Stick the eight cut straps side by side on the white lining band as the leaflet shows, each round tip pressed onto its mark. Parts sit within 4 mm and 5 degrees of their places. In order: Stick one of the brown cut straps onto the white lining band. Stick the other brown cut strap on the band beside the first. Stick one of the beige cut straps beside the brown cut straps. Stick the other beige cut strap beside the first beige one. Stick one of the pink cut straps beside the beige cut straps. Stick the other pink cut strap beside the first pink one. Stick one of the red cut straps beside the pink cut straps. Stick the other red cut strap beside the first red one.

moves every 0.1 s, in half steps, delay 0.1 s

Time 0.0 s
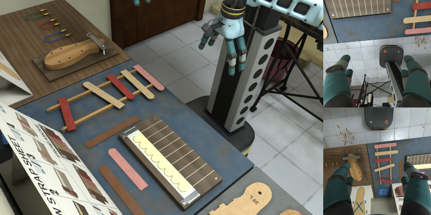C546 R487609476500600500555500416111t519434631i519566631m481566631r481434631e486566552 L553632430500600500445500584111t519566631i519434631m481434631r481566631e626589411

R501498504 L502498502
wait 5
R502500502
hold
hold
hold
B503501496
B512502485
B524504470
L492502500 B535505456
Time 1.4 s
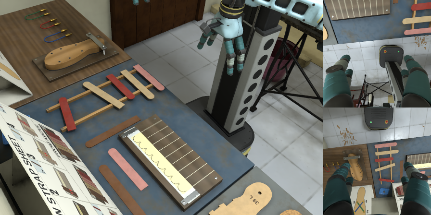C546 R485609477500600500553500415111t519434631i519566631m481566631r481434631e485566552 L551632430500600500447500585111t519566631i519434631m481434631r481566631e622589409

B543506446
B547506440
B548506438
B546506441
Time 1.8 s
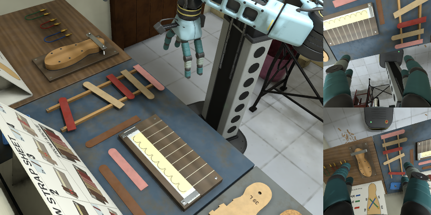C546 R462610482500600500540500408111t519434631i519566631m481566631r481434631e475566557 L520633426500600501460500592111t519566631i519434631m481434631r481566631e589589395

B541506448
B533505458
B522503472
B510501488
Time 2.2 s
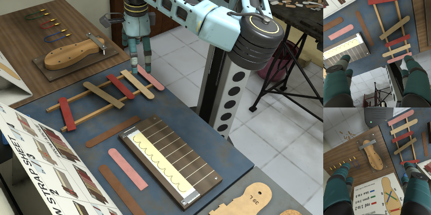C546 R442610492500600500525500403111t519434631i519566631m481566631r481434631e466566564 L490633428501600500475500597111t519566631i519434631m481434631r481566631e554589386

hold
hold
R503498503
hold
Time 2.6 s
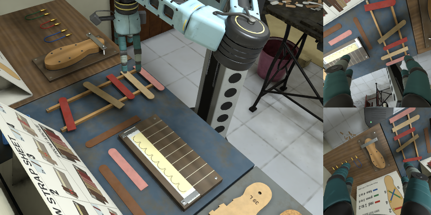C546 R440609494500600500523500403111t519434631i519566631m481566631r481434631e465566565 L487632429500600500477500597111t519566631i519434631m481434631r481566631e549589385

hold
hold
hold
hold
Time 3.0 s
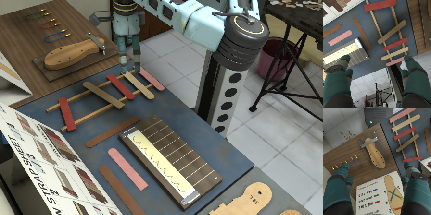C546 R439610493500600500523500403111t519434631i519566631m481566631r481434631e465566565 L486633428501600500477500597111t519566631i519434631m481434631r481566631e548589385

hold
hold
hold
L495506495500496500500t500489500i500511500m500511500r500489500
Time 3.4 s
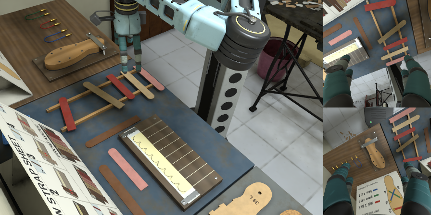C546 R439609494500600500523500403111t519434631i519566631m481566631r481434631e465566565 L487633428500600500477500597111t519566631i519434631m481434631r481566631e548589385

L489516483500492500500t500488500i500512500m500512500r500488500
L479532467500484500500t500489500i500511500m500511500r500488500
L470550452500476500500t500489499i500510499m500510499r500489499
L457572435500470502500t500489499i500511500m500511500r500489500
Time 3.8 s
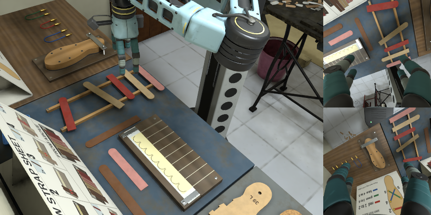C546 R439609494500600500523500403111t519434631i519566631m481566631r481434631e465566565 L484636425501600501471500596092t519554631i519445631m481445631r481554631e549590385

L449590423498464502500t500488494i500511496m500511496r500489495
L446606418498462502500t500486487i500512490m500512490r500488489
L448614421498462502500t500484483i500515485m500515485r500484484
L454624430498466502500t500487485i500515483m500515483r500485484
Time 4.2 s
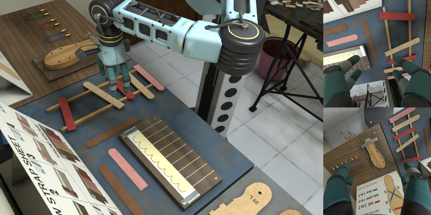C546 R439609493500600500523500403111t519434631i519566631m481566631r481434631e465566565 L477649414501600501455500589066t519540626i519457628m481457628r481542628e547593385

L462626440497472503500t500491490i500512487m500512487r500488488
L473618455497480503500t500493494i500509490m500509490r500491491
L482600469497486503500t500497498i500507495m500507495r500497497e475524509
L491574486t500497499i500503498m500503498r500498498
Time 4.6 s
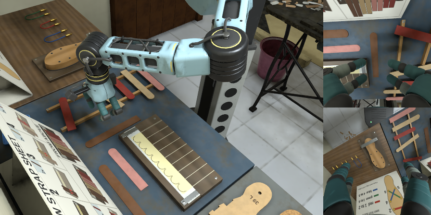C546 R439609494500600500523500403111t519434631i519566631m481566631r481434631e465566565 L470670403502600501440500580036t519526610i519473612m481473612r481527612e542599387

L497550495t500499499
L500526500t500496498i500504498m500504498r500495497
Lt500499500i500501499m500501499r500498499
Lt500500501
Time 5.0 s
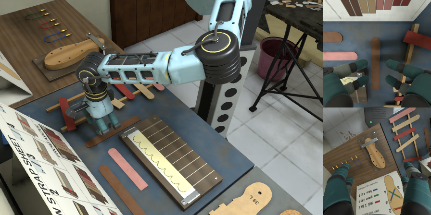C546 R439609494500600500523500403111t519434631i519566631m481566631r481434631e465566565 L468680400501600500438500578030t519523609i519476610m481476610r481524610e540601388

Lt500502501
Lt500501500
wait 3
L503496505
hold
hold
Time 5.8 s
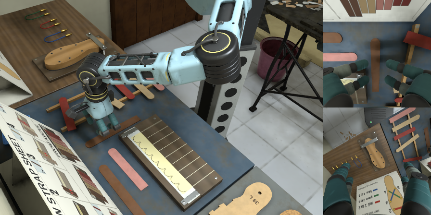C546 R439609494500600500523500403111t519434631i519566631m481566631r481434631e465566565 L468681400500600500438500578029t519523609i519477609m481477609r481523609e540601388

hold
L506518501500498500500
L510540502
L512558503
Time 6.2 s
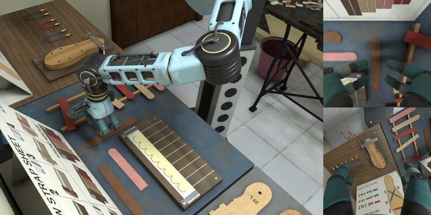C546 R439609494500600500523500403111t519434631i519566631m481566631r481434631e465566565 L469682401500600500437500578029t519523609i519477609m481477609r481523609e540601388

L512562503500498500500
L508552502
L504536501
L503518503500500502500
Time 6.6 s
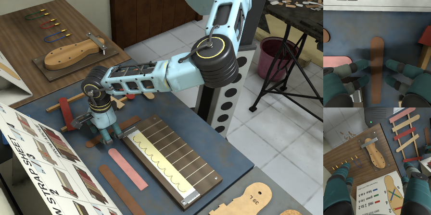C546 R439609493500600500523500403111t519434631i519566631m481566631r481434631e465566565 L470692401501600500436500577029t519523609i519477609m481477609r481523609e539605389

L502506502
hold
hold
Lt500495500i500505500m500505500r500495500
hold
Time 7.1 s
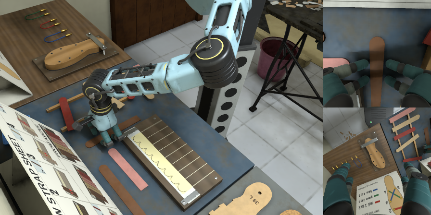C546 R439609494500600500523500403111t519434631i519566631m481566631r481434631e465566565 L470694401500600500436500577029t519523609i519477609m481477609r481523609e539606389

Lt500495500r500495500
Lt500495500i500505500m500505500r500495500
Lt500495500i500505500m500505500r500495500
Lt500497500r500495500
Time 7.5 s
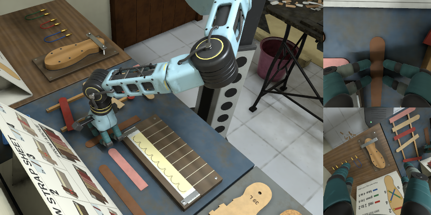C546 R439609494500600500523500403111t519434631i519566631m481566631r481434631e465566565 L470694401500600500436500577019t519517609i519482609m481482609r481518609e539606389

L502500502t500499500i500501500m500501500r500499500
Lt500498498i500504498m500504498r500497498
L502500502t500496497i500505496m500505496r500495496
L502490502t500495497i500506496m500507496r500494496
L502480502i500507496r500493496
L506466499m500508496
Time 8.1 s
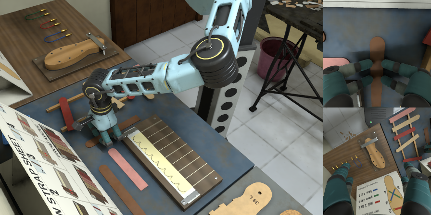C546 R439609494500600500523500403111t519434631i519566631m481566631r481434631e465566565 L470693401500600500437500577015t519515609i519484609m481484609r481515609e539605389

L518460494t500494497i500508495m500508495r500492495
L539456482t500494496i500509494m500509494
L564456469i500510494m500510494r500491494
L592460453
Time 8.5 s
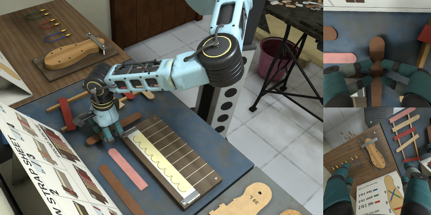C546 R439609494500600500523500403111t519434631i519566631m481566631r481434631e465566565 L473687399500600500436500577014t519515609i519484609m481484609r481515609e543603387

L616464440
L633472429
L642478425
L648484422
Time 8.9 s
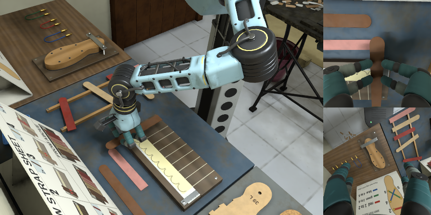C546 R439609493500600500523500403111t519434631i519566631m481566631r481434631e465566565 L490681390499600500436500577014t519515609i519484609m481484609r481515609e560595385

L653490419e613446527
L656496418e607450536
L653502419e592458539
L636508430e568466534
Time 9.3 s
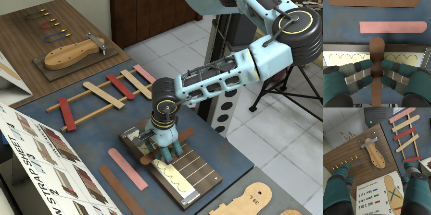C546 R439609494500600500523500403111t519434631i519566631m481566631r481434631e465566565 L515679376499600500437499577014t519515609i519484609m481484609r481515609e580586389

L613512443e544478524
L576514462e524490513
L546512477
L523508491
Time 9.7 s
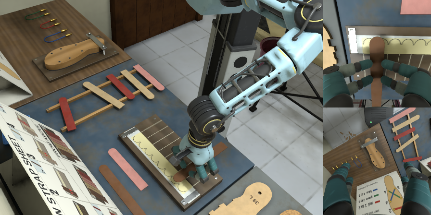C546 R439609494500600500523500403111t519434631i519566631m481566631r481434631e465566565 L535681366499600501436499577014t519515609i519484609m481484609r481515609e590581394

hold
L504500501498502500500i500511493m500510493
hold
hold
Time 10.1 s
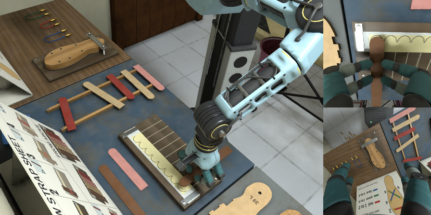C546 R439609494500600500523500403111t519434631i519566631m481566631r481434631e465566565 L538683364500600500437500577014t519515609i519484609m481484609r481515609e591581395

hold
L502514502
L502526502
L502530500
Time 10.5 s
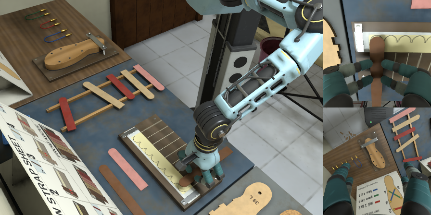C546 R439609494500600500523500403111t519434631i519566631m481566631r481434631e465566565 L538684364500600500437500578014t519515609i519484609m481485609r481515609e591581394

L500522500t500495497i500507496m500506496r500493496
L502512502t500496500i500503500m500503500r500496500
Lt500499504i500500506m500500506r500500505
Lt500499504r500500505
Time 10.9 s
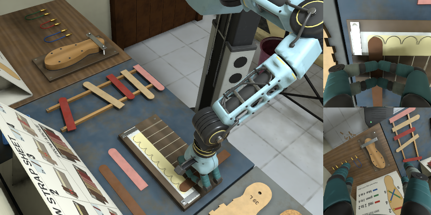C546 R439609493500600500523500403111t519434631i519566631m481566631r481434631e465566565 L538688364500600500437500578000t519508605i519494604m481493604r481506604e588582393

Lt500498503i500501504m500501504r500499504
L502496502t500510501i500488502m500490502r500511502
L502488502t500512500i500485501m500486501r500514501
L503480503500498500500t500512500m500487500r500513500
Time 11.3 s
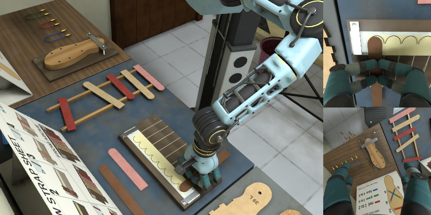C546 R439609494500600500523500403111t519434631i519566631m481566631r481434631e465566565 L538688364500600500437500578005t519512610i519490609m481489609r481510610e588582393

L509470506500494500500
L513470507500490500500
L511484507
L505498505
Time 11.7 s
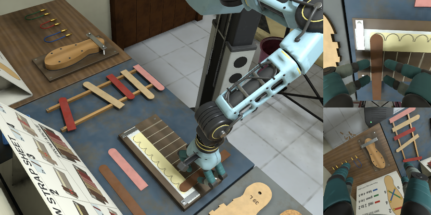C546 R439609494500600500523500403111t519434631i519566631m481566631r481434631e465566565 L539683365500600500434500575025t519521610i519479609m481479609r481521609e591580394

L503506503
hold
hold
L502498502
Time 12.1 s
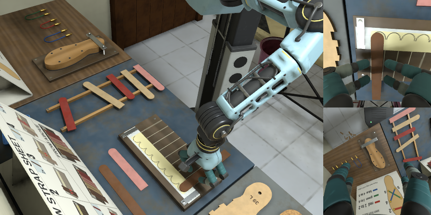C546 R439609493500600500523500403111t519434631i519566631m481566631r481434631e465566565 L539684365500600500434500575025t519521610i519479609m481479609r481521609e591580395

hold
hold
L502508502
L502520502
L502526502
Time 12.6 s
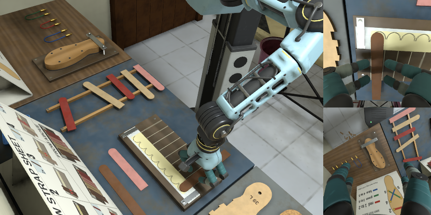C546 R439609494500600500523500403111t519434631i519566631m481566631r481434631e465566565 L539684365500600500434500575025t519521610i519479609m481479609r481521609e591580395

L502524502
L502516502
hold
hold
